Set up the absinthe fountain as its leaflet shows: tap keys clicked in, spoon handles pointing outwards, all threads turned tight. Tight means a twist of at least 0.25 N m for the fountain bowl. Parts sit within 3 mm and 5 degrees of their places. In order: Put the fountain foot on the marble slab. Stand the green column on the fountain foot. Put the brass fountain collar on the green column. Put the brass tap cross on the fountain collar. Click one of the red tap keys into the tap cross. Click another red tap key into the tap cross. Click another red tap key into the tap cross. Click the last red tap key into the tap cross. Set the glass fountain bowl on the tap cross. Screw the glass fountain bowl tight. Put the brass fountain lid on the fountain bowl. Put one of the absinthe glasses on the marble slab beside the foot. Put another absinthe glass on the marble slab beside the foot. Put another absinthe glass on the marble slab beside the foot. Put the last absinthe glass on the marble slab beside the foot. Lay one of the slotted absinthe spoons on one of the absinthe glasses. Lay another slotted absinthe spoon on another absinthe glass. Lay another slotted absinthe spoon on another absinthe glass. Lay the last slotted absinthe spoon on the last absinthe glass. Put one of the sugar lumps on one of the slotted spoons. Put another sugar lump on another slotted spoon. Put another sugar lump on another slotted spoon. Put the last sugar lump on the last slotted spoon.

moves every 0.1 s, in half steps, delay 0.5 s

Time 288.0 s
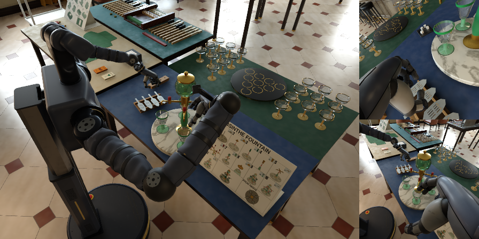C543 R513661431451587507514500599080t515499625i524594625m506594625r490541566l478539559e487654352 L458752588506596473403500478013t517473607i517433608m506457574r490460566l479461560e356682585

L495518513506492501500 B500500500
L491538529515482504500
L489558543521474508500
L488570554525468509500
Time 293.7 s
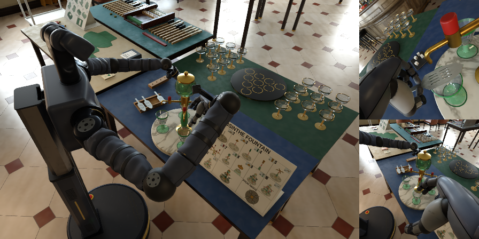C543 R513662431450587507514500599080t515499625i524594625m506594625r490541566l478539559e487654352 L511750574507599489400507498000t517465606i519445608m506457568r490459560l478460554e403703576

L498508502
L498514502498500498500
L500516502e496502498
L500514500i500501499
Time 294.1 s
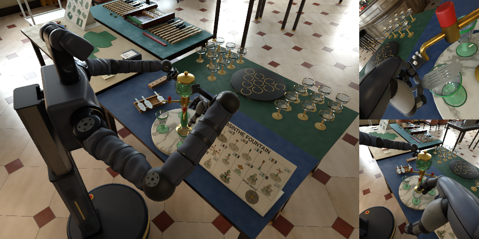C543 R513661432451587507514500599080t515499625i524594625m506594625r490541566l478539559e487654352 L511752574508599489400507498000t518465606i519445608m506456567r490458559l478460554e404704575

L500510500t500499500
L500506500t500501500i500499500
Lt500503500i500498500
Lt500505501i499496500
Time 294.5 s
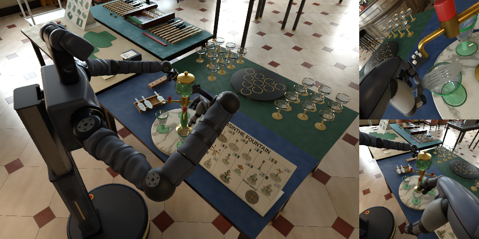C543 R513662432450587507514500599080t515499625i524594625m506594625r490541566l478539559e487654352 L511755574508599488400508498000t518465606i519445608m506456567r490458560l479460555e404705574

L500502500t500505501i499495500
Lt500506501i499491500m500500502r500500502l500500502
Lt500503500m500501504
L498498500m500500505l500500503
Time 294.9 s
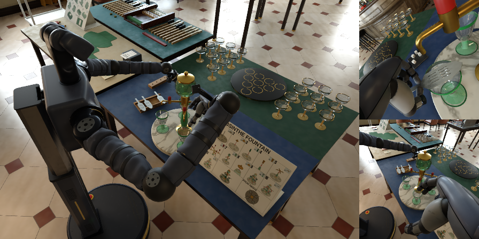C543 R513662431450587507514500599080t515499625i524594625m506594625r490541566l478539559e487654352 L511756574508599488400508498001t518466606i519444608m506456567r490458560l479460555e404705574

L498488500m500500504r499500502
L496476502m500500503
L496460504r500500502l500501501
L497454506
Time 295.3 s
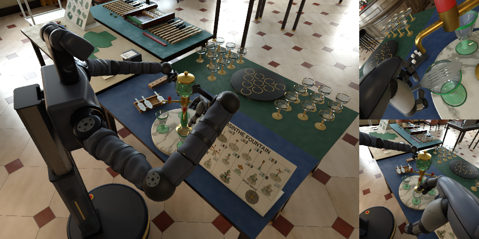C543 R513662432450587507514500599080t515499625i524594625m506594625r490541566l478539559e487654352 L511757575508599488400508498011t517472607i518437608m506456569r490458562l479460556e404705574

L498468504r500501501l500501501
L498488500r500501501
hold
Lr500501501
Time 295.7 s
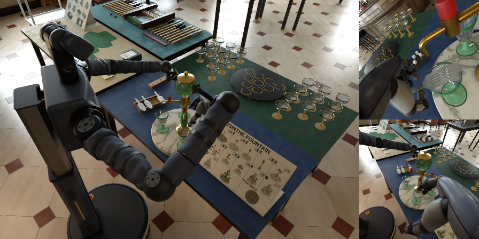C543 R513662432450587507514500599080t515499625i524594625m506594625r490541566l478539559e487654352 L510753575508599488400508498013t518473607i518434608m506457574r490458564l479460558e403704575

L496500500
L473502493502496502500
L444506486504492504500
L415518477506490503500
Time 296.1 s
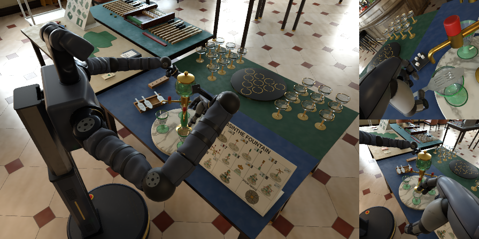C543 R513662431450587507514500599080t515499625i524594625m506594625r490541566l478539559e487654352 L510748575508599488400508498012t518473607i518434608m506457574r490459565l478461559e402702577

L398530473507488505500
L397548473507488507500
L403564474507488507500
L407576474507488507500e429502498
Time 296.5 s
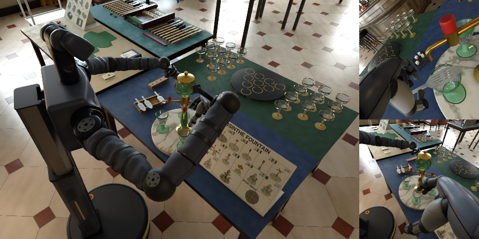C543 R513662431450587507514500599080t515499625i524594625m506594625r490541566l478539559e487654352 L506748574508599489400507496012t518473607i518434608m506457574r490460566l478461559e400702577

L415576475505488506500e439504494
L432568481505490506500
L450554487502494504500
L475530493
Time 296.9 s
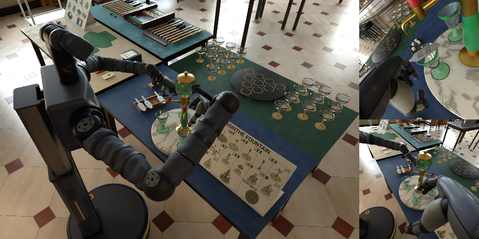C543 R513661432450587507514500599080t515499625i524594625m506594625r490541566l478539559e487654352 L485756569505600496401504488012t518473607i518434608m506457574r490460566l478461559e382702581

L492510497500500502500
hold
hold
B500500501
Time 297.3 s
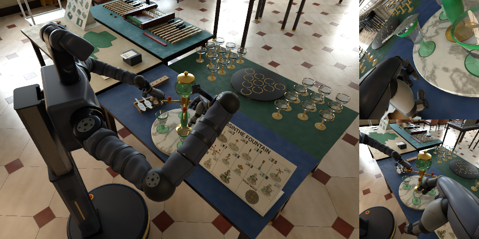C543 R513662431450587507514500599080t515499625i524594625m506594625r490541566l478539559e487654352 L468771565501600500402501480012t518473607i518434608m506457574r490460566l478461559e368704579

B502500509
B506500525
B511500543
R503502508 L501502506 B514501556
